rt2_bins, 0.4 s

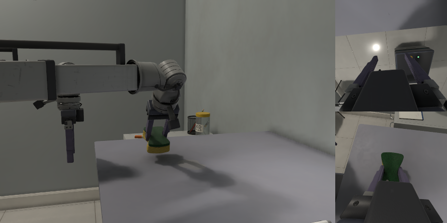R 720 217 66, -1 63 -77, 100 1 0, 39. L 474 275 12, 0 0 -100, 0 -100 0, 80. Camera 526 -657 286, 25 95 -16, 97 -25 0

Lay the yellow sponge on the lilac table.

0 119 170 111 95 128 130 139 128 128 128 128 128 128 0
